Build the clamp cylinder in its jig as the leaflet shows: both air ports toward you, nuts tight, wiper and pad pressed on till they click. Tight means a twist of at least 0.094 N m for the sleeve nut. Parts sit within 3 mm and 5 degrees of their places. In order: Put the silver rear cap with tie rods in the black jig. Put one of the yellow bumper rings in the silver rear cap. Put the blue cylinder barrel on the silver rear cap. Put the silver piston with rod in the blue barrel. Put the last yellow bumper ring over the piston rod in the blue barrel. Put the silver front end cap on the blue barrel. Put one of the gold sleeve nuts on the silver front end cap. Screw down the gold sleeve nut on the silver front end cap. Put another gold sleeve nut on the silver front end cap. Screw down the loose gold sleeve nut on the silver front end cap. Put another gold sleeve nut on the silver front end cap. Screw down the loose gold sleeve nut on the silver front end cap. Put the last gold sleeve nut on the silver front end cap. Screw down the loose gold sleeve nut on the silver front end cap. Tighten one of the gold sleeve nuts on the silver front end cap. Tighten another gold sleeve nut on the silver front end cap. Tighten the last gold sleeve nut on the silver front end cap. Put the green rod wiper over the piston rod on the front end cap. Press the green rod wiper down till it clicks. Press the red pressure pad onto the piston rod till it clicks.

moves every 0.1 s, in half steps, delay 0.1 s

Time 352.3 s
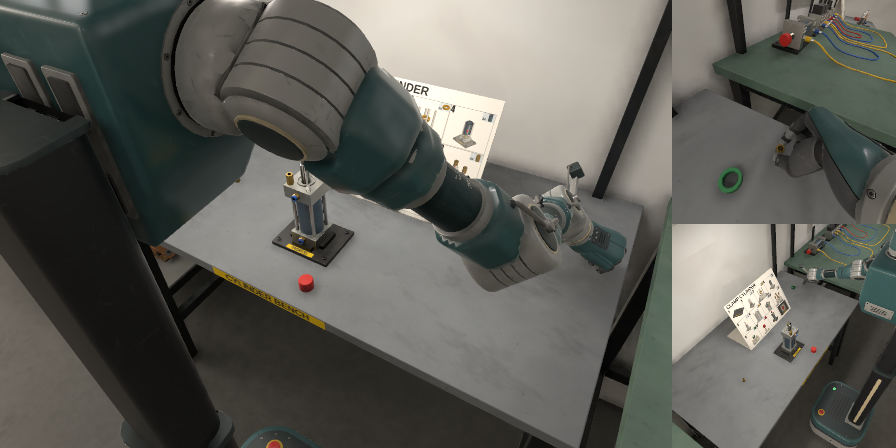C542 R624684422520588542590500456001t515533624i517556626m507544567r490540560l479540554e545606352

R498462500
R496478500
Rt502512497m500501498r499501499l500501499
hold
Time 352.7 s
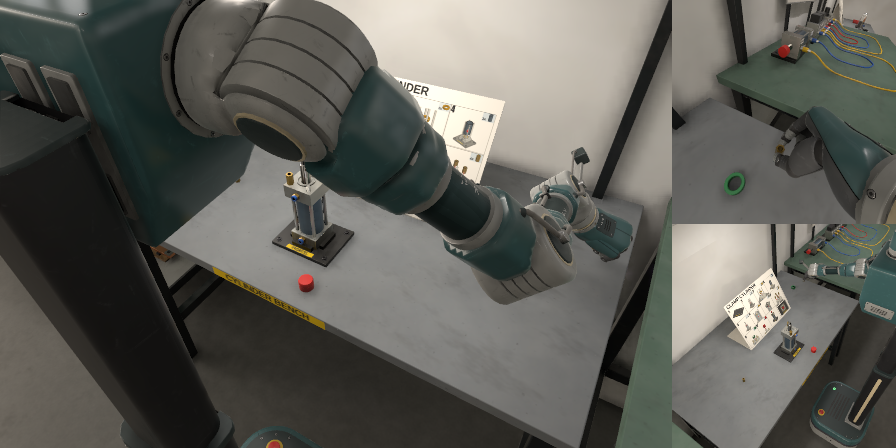C542 R624677421520588542590500456002t515533624i517556625m507544564r490541558l479541552e547605347

hold
Rr500501499 B499502499
B496507496
B492514491
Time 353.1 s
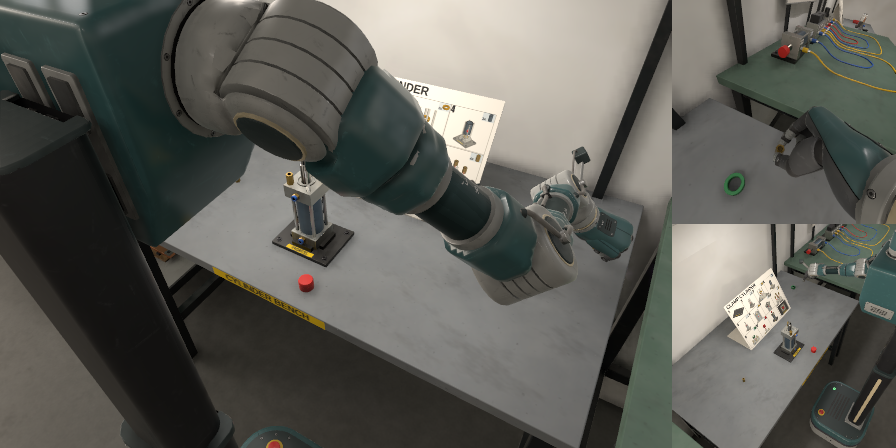C542 R624677421520588542590500456002t515533624i517556626m507545563r490542557l478542551e546605347

B488522485
B484529480
B480537475
B476543471
